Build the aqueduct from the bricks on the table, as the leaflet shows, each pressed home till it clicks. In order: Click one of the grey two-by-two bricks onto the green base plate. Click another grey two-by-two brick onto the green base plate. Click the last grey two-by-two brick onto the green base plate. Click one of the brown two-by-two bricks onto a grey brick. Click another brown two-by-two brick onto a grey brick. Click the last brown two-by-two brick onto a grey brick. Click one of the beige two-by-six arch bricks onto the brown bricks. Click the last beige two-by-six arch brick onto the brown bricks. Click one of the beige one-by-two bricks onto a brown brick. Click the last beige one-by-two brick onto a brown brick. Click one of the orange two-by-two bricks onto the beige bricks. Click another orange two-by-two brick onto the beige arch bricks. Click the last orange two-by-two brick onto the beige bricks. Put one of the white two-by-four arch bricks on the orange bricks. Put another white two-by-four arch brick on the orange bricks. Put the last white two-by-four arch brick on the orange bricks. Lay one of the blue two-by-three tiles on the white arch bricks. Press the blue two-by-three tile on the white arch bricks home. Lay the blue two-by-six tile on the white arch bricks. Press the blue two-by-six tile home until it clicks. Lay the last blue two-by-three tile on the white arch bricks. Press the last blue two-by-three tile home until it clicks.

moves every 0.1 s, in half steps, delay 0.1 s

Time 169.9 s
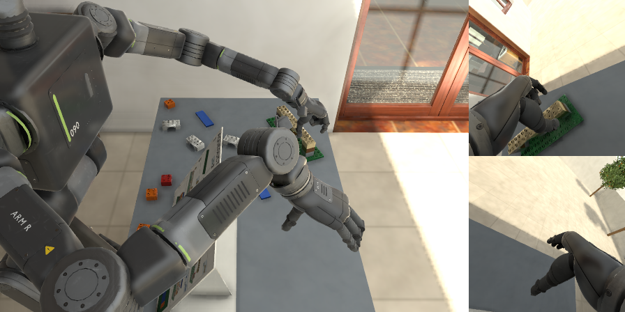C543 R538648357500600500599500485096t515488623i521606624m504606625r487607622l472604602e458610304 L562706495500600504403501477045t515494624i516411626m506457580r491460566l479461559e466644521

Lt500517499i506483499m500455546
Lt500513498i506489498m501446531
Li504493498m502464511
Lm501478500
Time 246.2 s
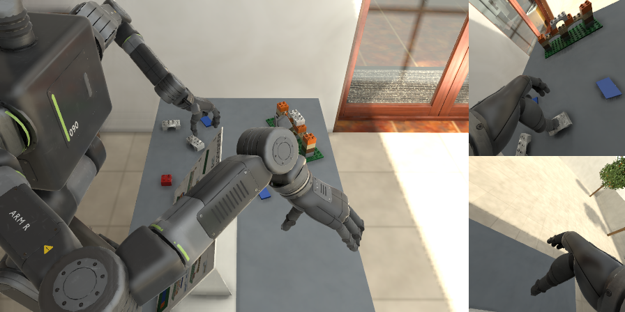C543 R537648357500600500599500485096t515488623i521606624m504606625r487607622l472604602e458610305 L473714510500600500423500436062t515492624i524415625m506415625r490460566l479461559e402634546

L474530496502494501500
L491520499
hold
hold
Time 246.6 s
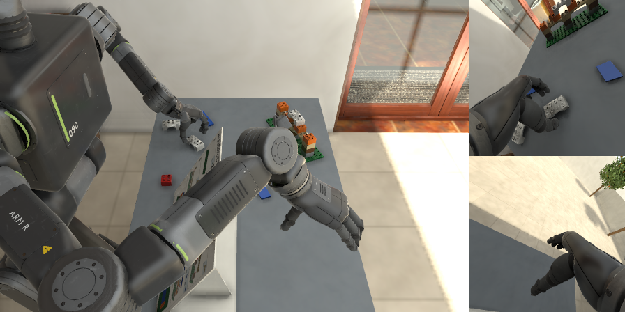C543 R537648357500600500599500485096t515488623i521606624m504606625r487607622l472604602e458610305 L465720509500600500426500433062t515492624i524415625m506415625r490460566l479461559e396639543

hold
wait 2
L501498498
L503498500
hold
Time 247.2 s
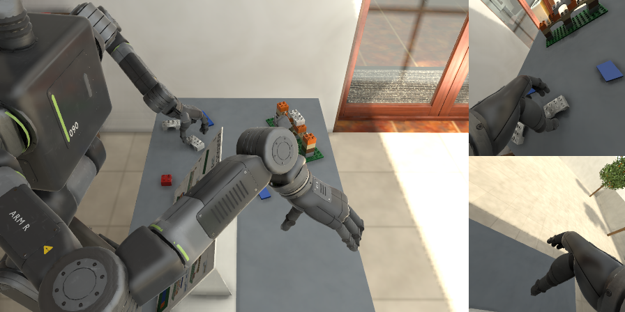C543 R537648357500600500599500485096t515488623i521606624m504606625r487607622l472604602e458610305 L465720509500600500426500433062t515492624i524415625m506415625r490460566l479461559e396639543

hold
hold
L500512500t500494500i500506500m500505500
L499526502t500489500i500511500m500511500
L497530500t500495500i500502500m500502500
